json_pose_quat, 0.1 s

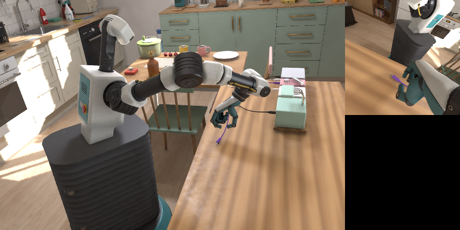R 399 -424 842, -21 -25 -95, -66 75 -5, 10, tips 18 29 107, 18 64 108, 6 44 74, -10 40 66, -21 40 59. Base. Camera -259 -1192 1468, 43 77 -47, 84 -53 -10
{"arm": {"position": [0.399, -0.424, 0.842], "rotation": [0.144, 0.347, -0.923, 0.082], "gripper": 0.010, "thumb": [0.018, 0.029, 0.107], "index": [0.018, 0.064, 0.108], "middle": [0.006, 0.044, 0.074], "ring": [-0.010, 0.040, 0.066], "little": [-0.021, 0.040, 0.059]}, "base": [0.000, 0.000, 0.000]}

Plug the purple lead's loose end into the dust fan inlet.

{"arm": {"position": [0.388, -0.415, 0.830], "rotation": [0.161, 0.306, -0.936, 0.058]}}
